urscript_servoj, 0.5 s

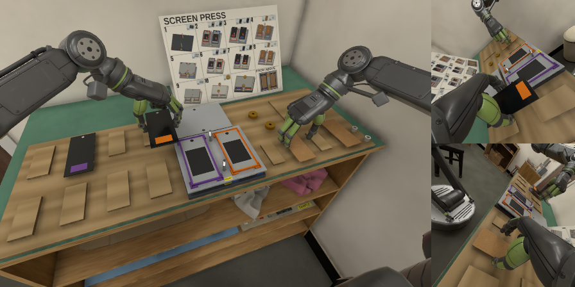R joints 90 74 -92 83 128 -83 -84, 425 -385 44, -1 1 -100, -1 100 1, 62, tips 15 8 125, 23 85 126, 6 85 125, -10 41 66, -21 39 60. L joints 89 16 -79 67 109 -71 -42, 538 -28 105, 0 -1 -100, 0 100 -1, 62, tips 15 -7 124, 23 -84 125, 6 -84 125, -10 -42 56, -22 -41 51. Torso joints 295. Base. Head -19 46. Camera 99 -28 465, 66 -22 -72, -32 -95 0
servoj([1.5657, 1.2883, -1.6091, 1.4511, 2.2299, -1.4444, -1.4719]) # right
rq_move(91) # right
set_thumb([0.015, 0.008, 0.125]) # right
set_index([0.023, 0.085, 0.126]) # right
set_middle([0.006, 0.085, 0.125]) # right
set_ring([-0.010, 0.041, 0.066]) # right
set_little([-0.021, 0.039, 0.060]) # right
servoj([1.5541, 0.2817, -1.3718, 1.1663, 1.9024, -1.2393, -0.7316]) # left
rq_move(90) # left
set_thumb([0.015, -0.007, 0.124]) # left
set_index([0.023, -0.084, 0.125]) # left
set_middle([0.006, -0.084, 0.125]) # left
set_ring([-0.010, -0.042, 0.056]) # left
set_little([-0.022, -0.041, 0.051]) # left
set_torso([0.295])
set_base([0.000, 0.000, 0.0000])
set_head([-0.3297, 0.8015])

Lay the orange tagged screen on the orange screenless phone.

servoj([1.5710, 1.2884, -1.6070, 1.4531, 2.2294, -1.4493, -1.4662]) # right
set_thumb([0.015, 0.009, 0.125]) # right
servoj([1.5983, 0.0795, -1.4381, 1.2225, 1.8353, -1.1096, -0.4770]) # left
rq_move(130) # left
set_thumb([0.016, -0.026, 0.123]) # left
set_index([0.023, -0.075, 0.125]) # left
set_middle([0.006, -0.076, 0.124]) # left
set_ring([-0.011, -0.042, 0.056]) # left
set_little([-0.021, -0.041, 0.051]) # left
set_torso([0.292])
